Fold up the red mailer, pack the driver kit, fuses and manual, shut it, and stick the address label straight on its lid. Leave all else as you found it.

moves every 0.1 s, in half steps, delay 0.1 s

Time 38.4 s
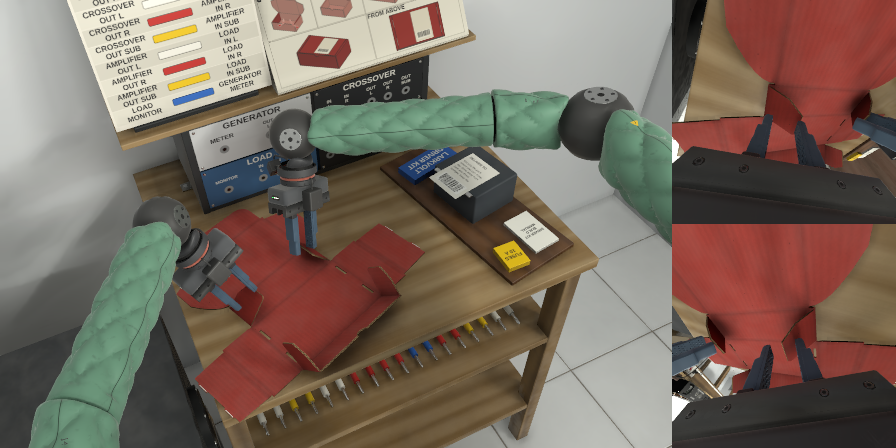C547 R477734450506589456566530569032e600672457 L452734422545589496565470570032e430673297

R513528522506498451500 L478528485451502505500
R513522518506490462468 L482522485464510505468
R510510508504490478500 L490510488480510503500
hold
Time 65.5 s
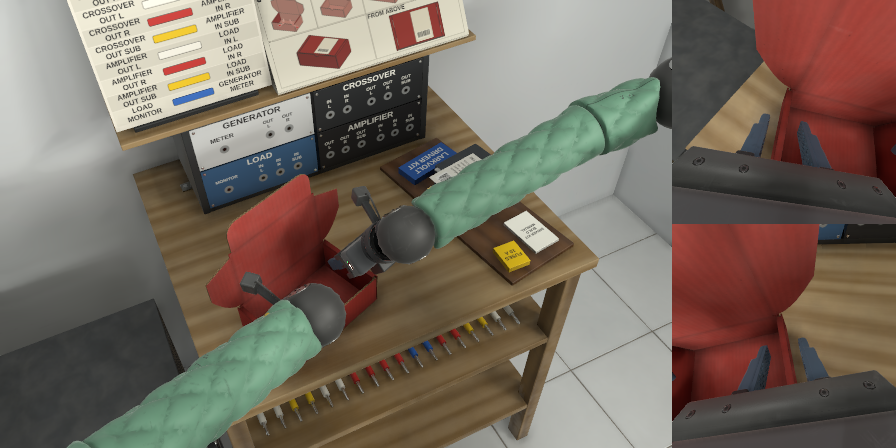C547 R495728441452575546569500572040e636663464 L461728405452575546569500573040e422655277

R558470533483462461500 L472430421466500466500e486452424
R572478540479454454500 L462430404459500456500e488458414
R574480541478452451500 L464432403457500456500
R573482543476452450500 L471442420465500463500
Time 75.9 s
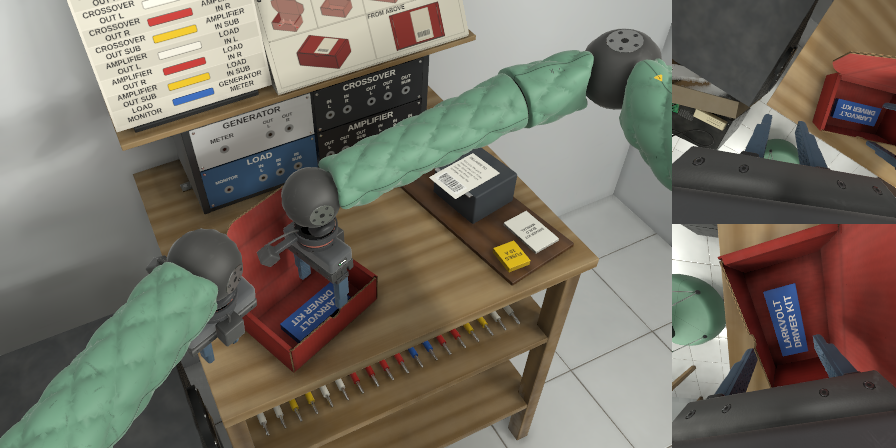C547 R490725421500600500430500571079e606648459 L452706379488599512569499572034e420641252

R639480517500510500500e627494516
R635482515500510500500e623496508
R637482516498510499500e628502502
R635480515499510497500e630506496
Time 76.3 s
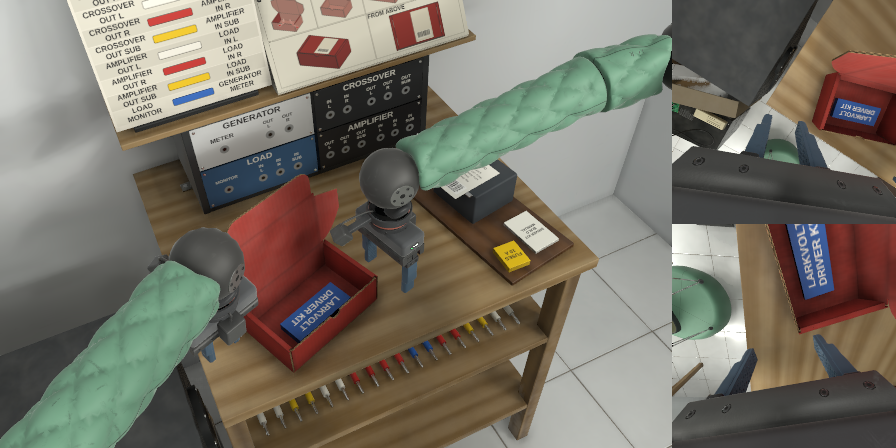C547 R519721425499600501435499576079e634646463 L453705379488599512569500572034e420641252

R633480516501510498500e628508489
R632482518500510500500e634512480
R634482523498512499500e639514472
R622488540499518497500e628516468
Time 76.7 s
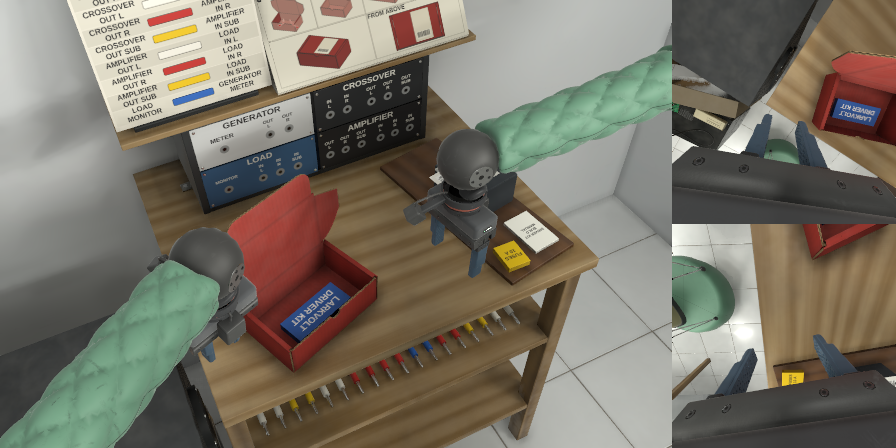C547 R547718429499600501441499581079e665647461 L453706379488599512569500572034e420641252

R611494562501524498500e617522463
R594510572501528498500e599526465
R578522570499526497500e573522470
R551538547501516498500
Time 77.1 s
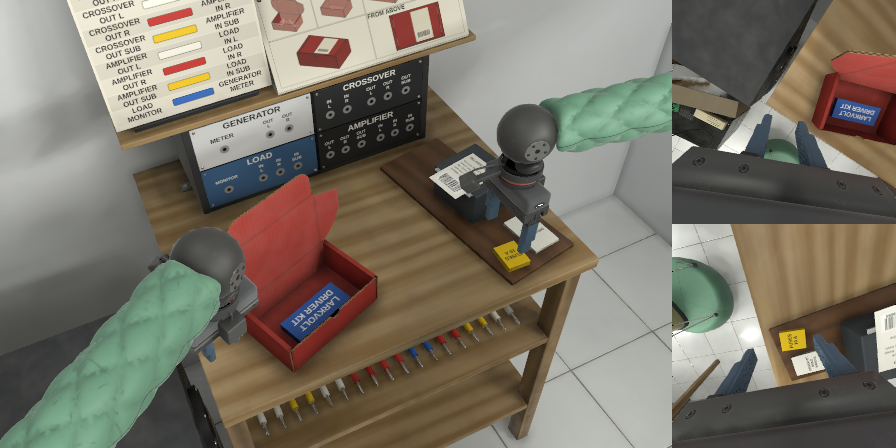C547 R569718443500600500456500590079e692651453 L453705379488599512569500572034e420641252

R522542521
R507528505
R500508500500500500500
hold
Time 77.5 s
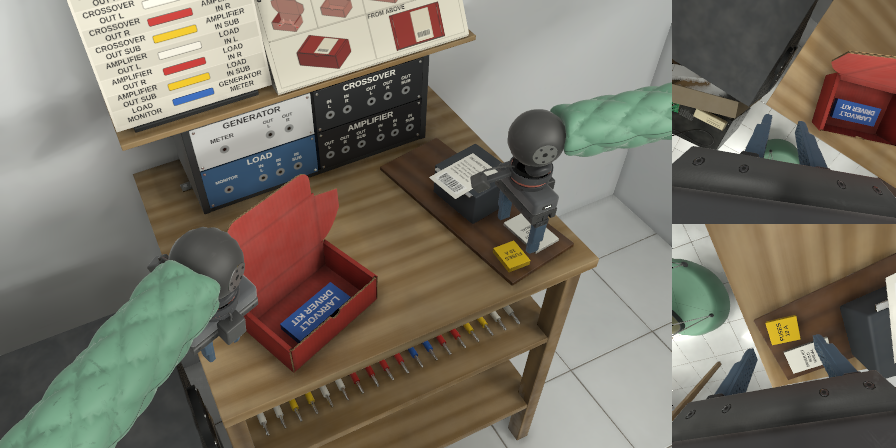C547 R574726448500600500461500592079e699655450 L452705379488599512569500572034e420641252

R501496496
hold
hold
R497496497
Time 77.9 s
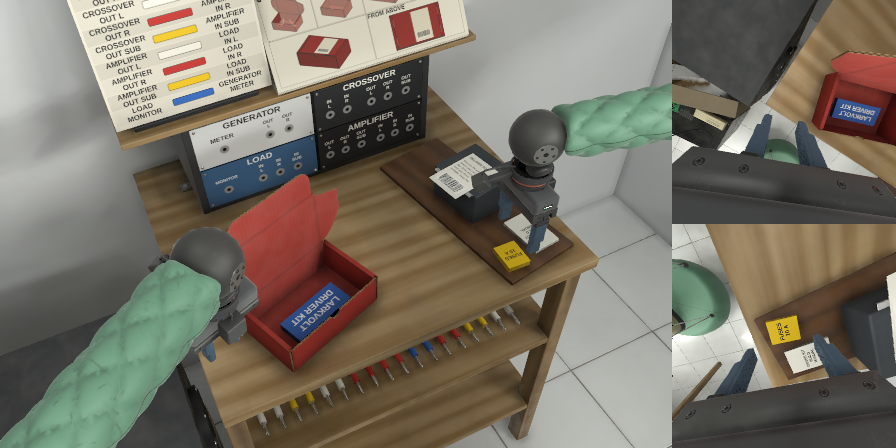C547 R574726448500600500461500592079e699655450 L453705379488599512569500572034e420641253

R496496494
R498496495
hold
hold
R497548497
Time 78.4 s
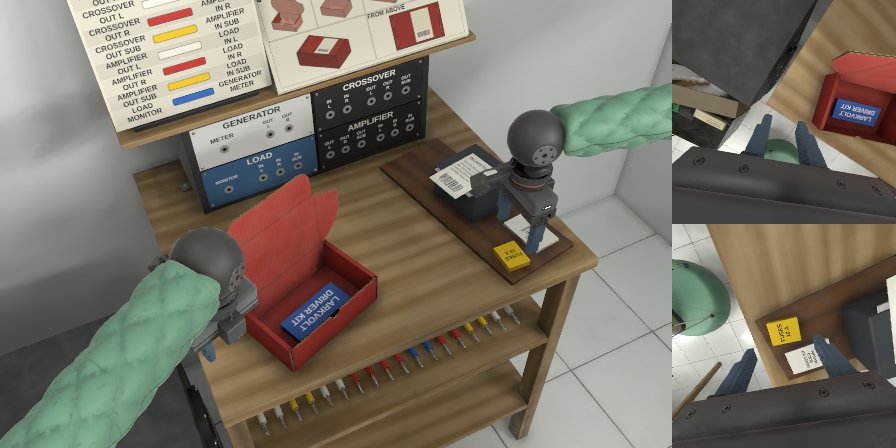C547 R573726448500600500461500592079e699655450 L453705379488599512569500572034e420641252

R493594495
R495588496e471520515
R499548497500500500497e477506510
R501516498
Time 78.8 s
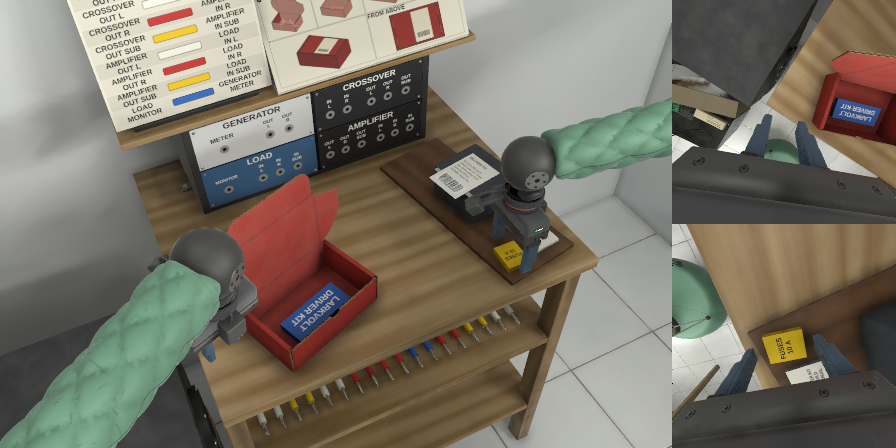C547 R572740447500600500461500592079e696658451 L453706379488599512569500572034e420641252

R501502496502500501497
R501496496502498501497
R501496498500498500497
R498496499500500500497
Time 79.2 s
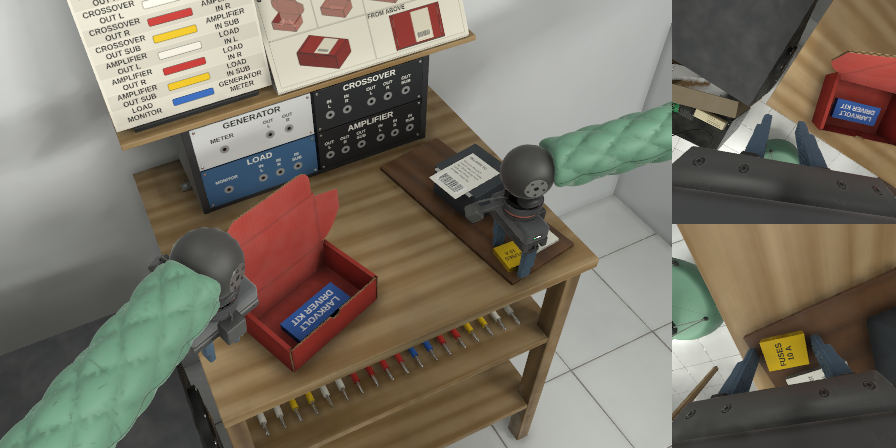C547 R573742447500600500460500592073e696658452 L453705379488599512569500572034e420641252

R499496497500502500497
R501496496500500500497
R501496498500500500497
R501496498500500500497
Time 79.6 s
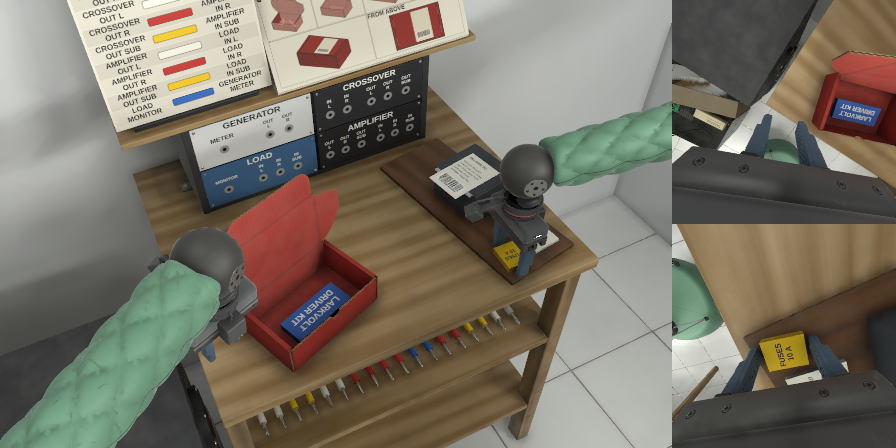C547 R572742447500600500460500592067e696658452 L453705379488599512569500572034e420641252

R499498497500500500497
R499498497500500500497
R501496498500500500497
R501496498500500500497
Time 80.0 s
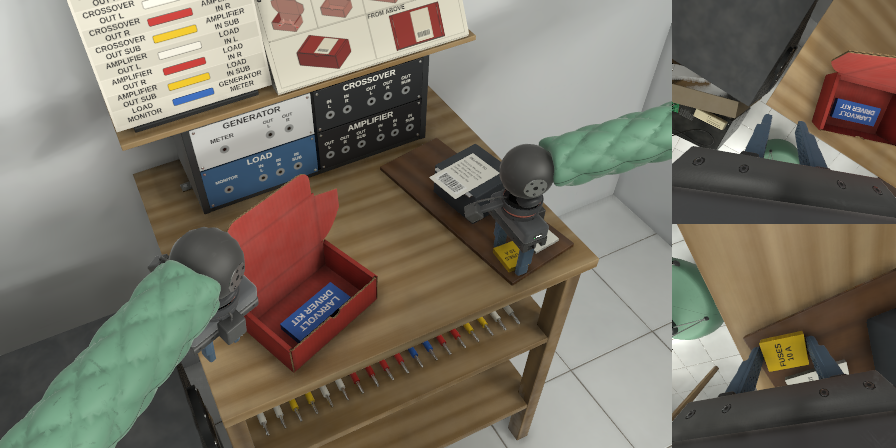C547 R572743447500600500460500592061e695658452 L453705379488599512569500572034e420641252

R501496498502500501497
R499496497502500501497
R501496496500500500497
R501498496500500500497
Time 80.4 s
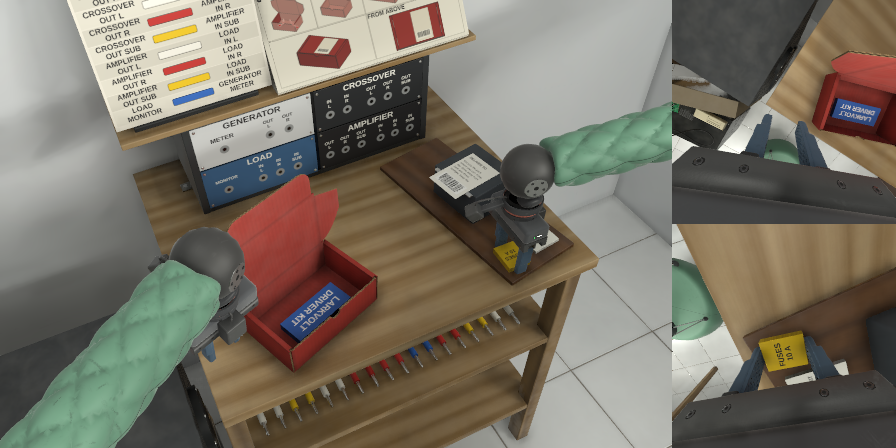C547 R572742447500600500460499592055e696658451 L453705379488599512569500572034e420641252

R501498498
R499498497500500500497
hold
hold
hold
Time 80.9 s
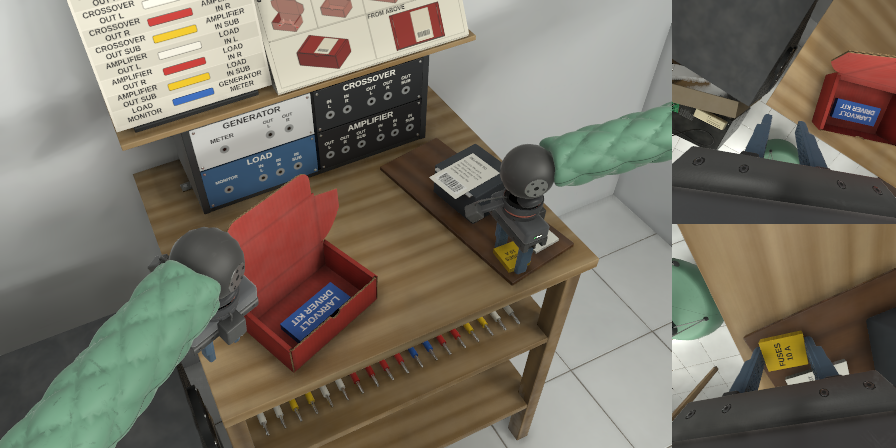C547 R572742447500600500460500592054e696658451 L453705379488599512569500572034e420641252

R501442498
R499392497
R490380488500508500500e490468503
R478402474500522500500
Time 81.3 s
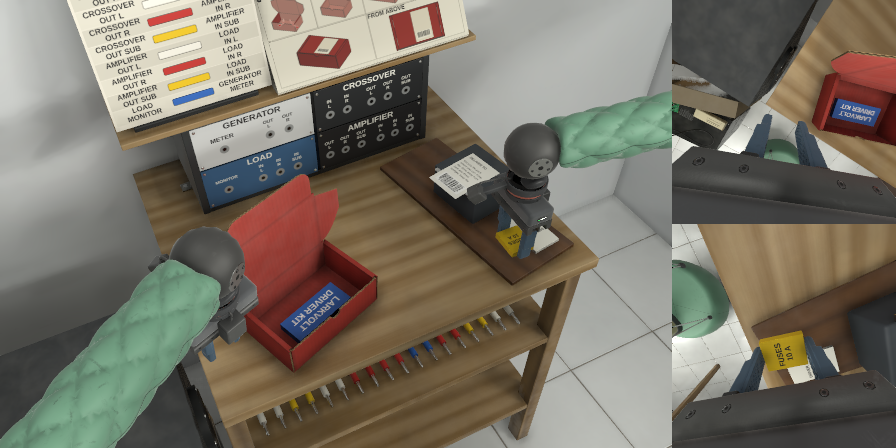C547 R572729447499600500461500592054e698656451 L453705379488599512569500572034e420641252

R459438456501542498500
R442474444501560498500
R429490439500568500500e407482535
R423494443499566502500e400478532
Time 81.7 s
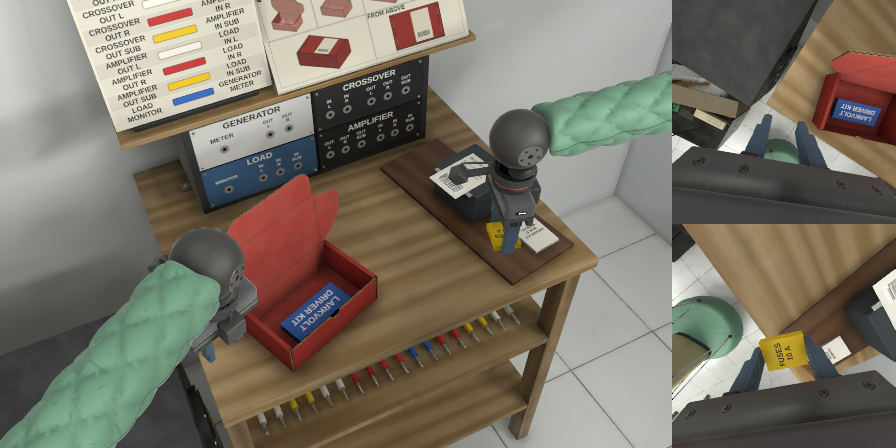C547 R562718438500600501495499600054e689651454 L452705379488599512569500572034e420641252

R405498457499554502500
R386502474500542500500
R375504486500534500500
R371508489500532500500e353494521
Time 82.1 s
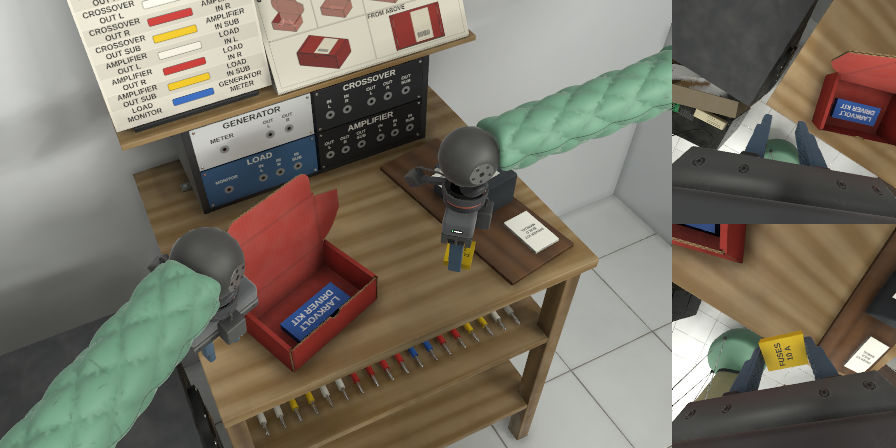C547 R541719430500600501532499595054e666647460 L453705379488599512569500572034e420641252

R371508489499532502500e358492512
R369506491499532502500
R371506491502532501500
R371506489502532501500
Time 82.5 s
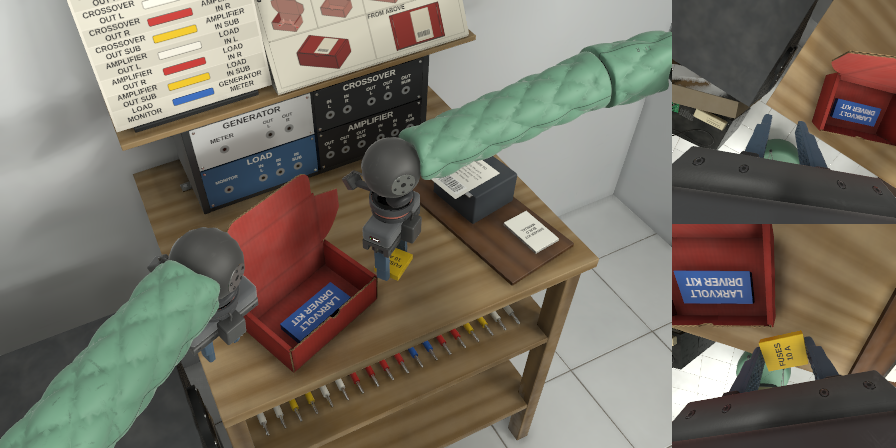C547 R514721428501600500553500585054e637645463 L452705379488599512569500572034e420641253

R372508483501530503500e365508485
R381514476501526503500e373510479
R410514468501516503500e396514480
R442512467
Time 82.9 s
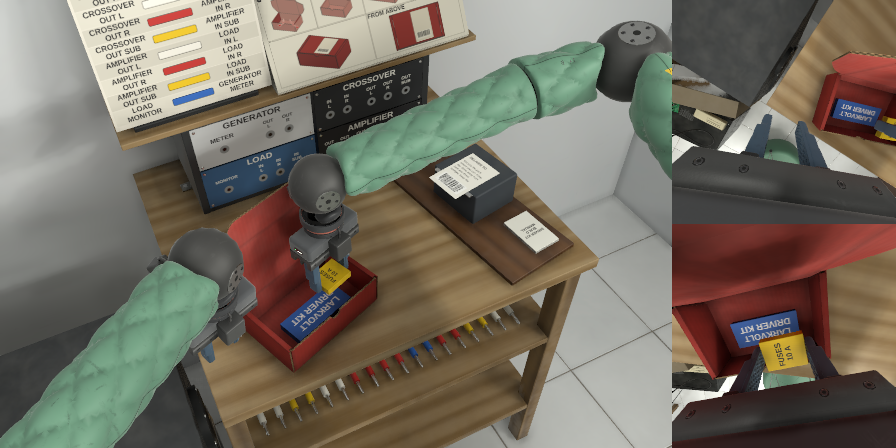C547 R487724423501600500569499572054e609646459 L452706379488599512569500572034e420641252

R473506481
R494502493
hold
hold
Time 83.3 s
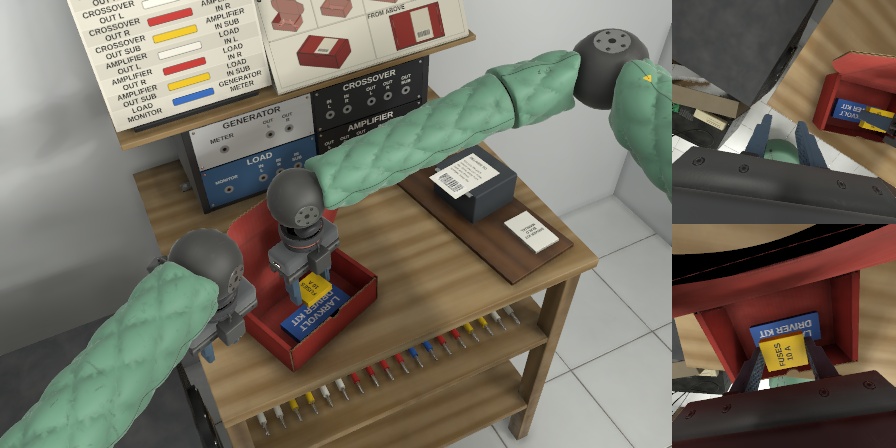C547 R482726420500600500570500571054e601647457 L452705379488599512569500572034e420641252

hold
hold
hold
R506498502
hold
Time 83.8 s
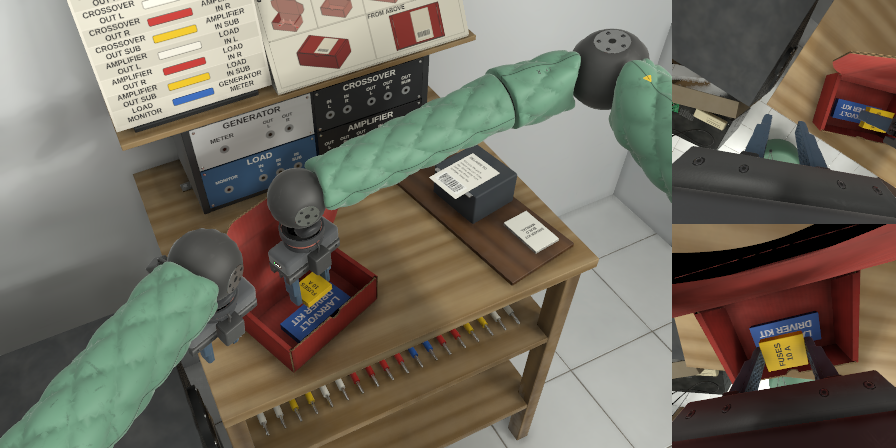C547 R482726420500600500570500572054e601647457 L452706379488599512569500572034e420641252

hold
hold
R499540502
R496580505e475550497
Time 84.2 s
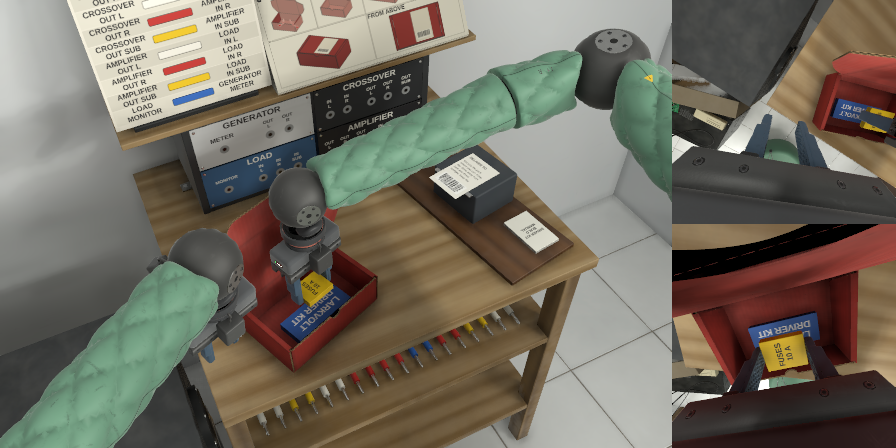C547 R482726420500600500570500572054e601647457 L452705379488599512569500572034e420641252

R499576504e480544497
R499538502500500500509 Le501502513
R503514499
R503498499
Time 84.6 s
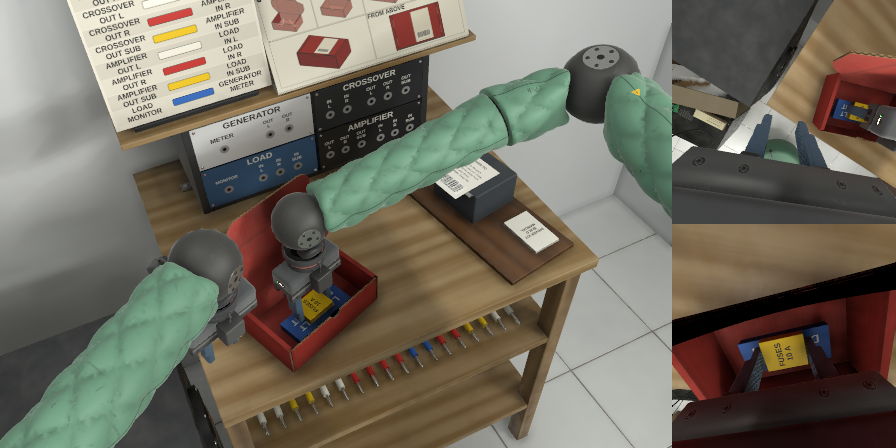C547 R481740421501600500570500571054e599654457 L452706379488599512569500572034e420641252

hold
hold
hold
R500444500
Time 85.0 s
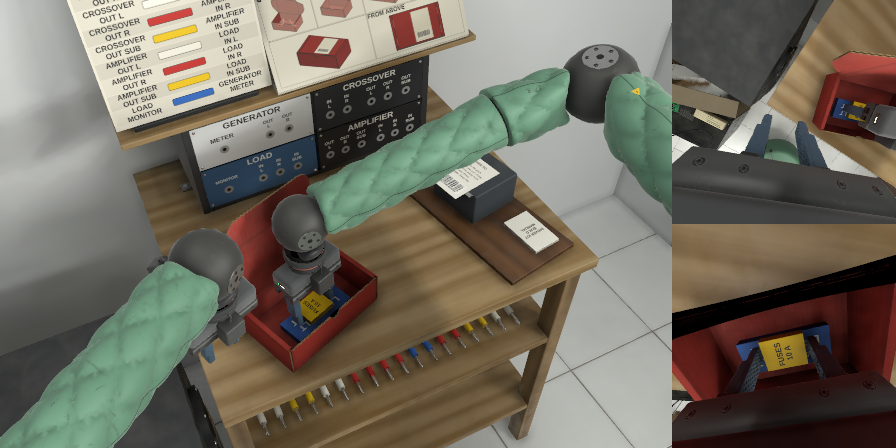C547 R482740421500600500570500572063e599653457 L452705379488599512569500572034e420640252

R511398500500500500518
R560408506500502500500
R615456514500506500500e603484522
R638478519500508500500e624492522
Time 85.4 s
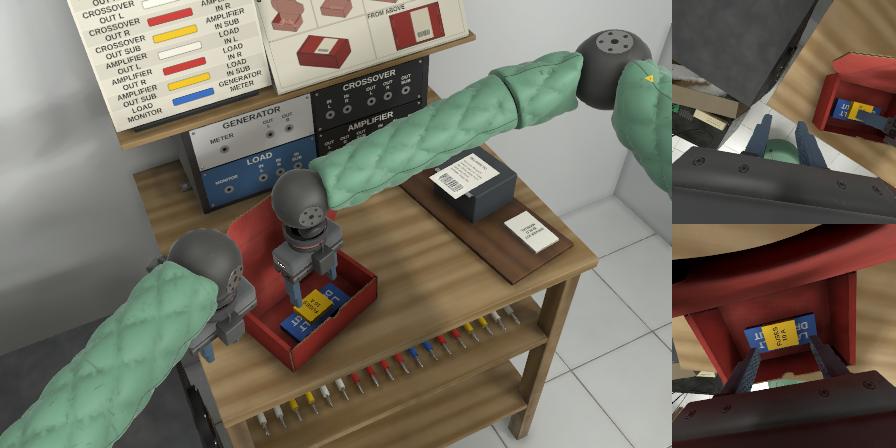C547 R486726421500600500570499571080e605647458 L452706379488599512569499572034e420640252

R642480520500508500500e628500517
R643480518498508499500e633502510
R639480517498506499500e630504502
R641480517501506498500e639504495
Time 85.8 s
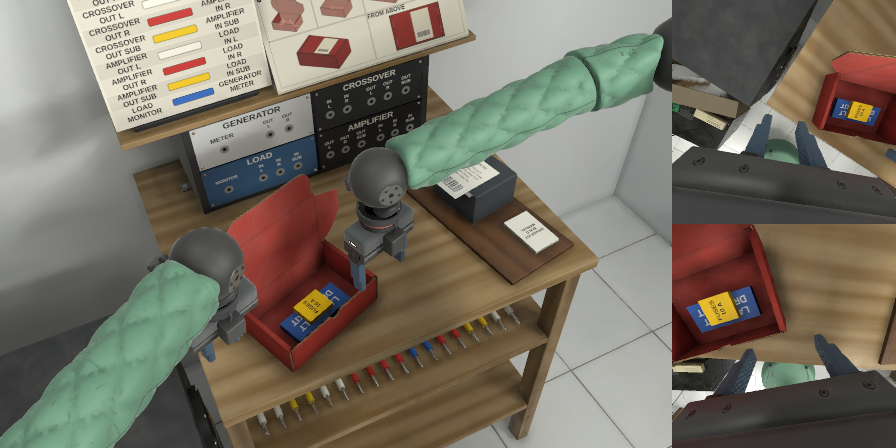C547 R515722426499600500574500567081e634645463 L452705379488599512569500572034e420640252

R639480517501508498500e634508487
R641482522499508497500e641514479
R636482531499508497500e639516472
R626490552499508497500e629522466
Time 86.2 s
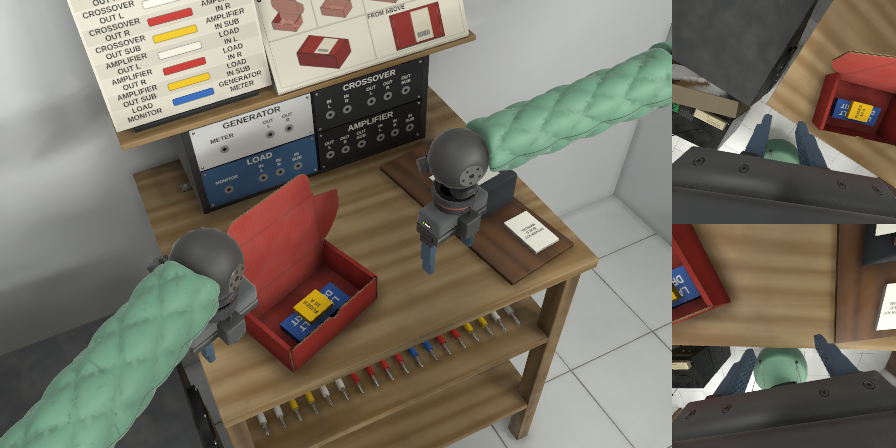C547 R544718430499600501577500563081e666646460 L452705379488599512569500572034e420640252

R611496574500510500500e618524461
R606500592500512500500e608526458
R600502592501512498500e590522460
R594510590501512498500e579524462
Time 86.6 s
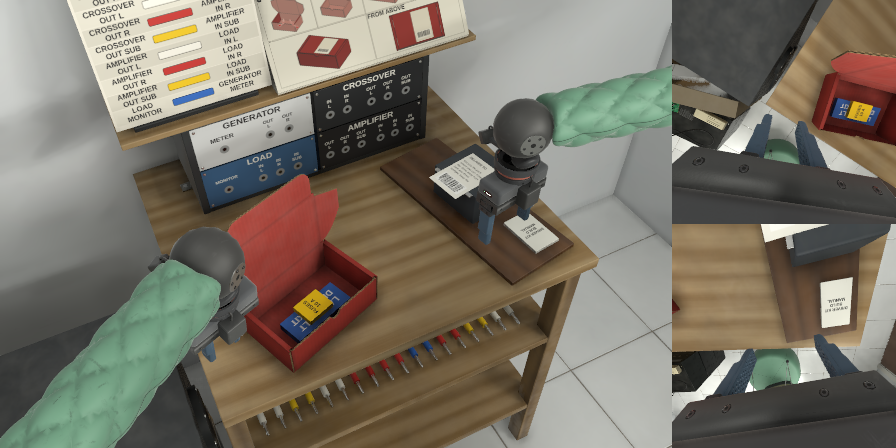C547 R568717446499600500582501558081e694651452 L453705379488599512569500572034e420640253

R583520579501512498500e562524468
R554534550e530516484
R524544522
R506528507
